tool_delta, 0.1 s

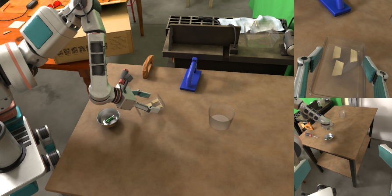R -743 437 386, 85 46 27, 33 -5 -94, 144. L -51 837 787, 72 62 32, 40 0 -92, 89. Camera 1712, -6 71 70, 100 8 0

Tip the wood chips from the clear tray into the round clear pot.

R500500500 L527500479500500500496
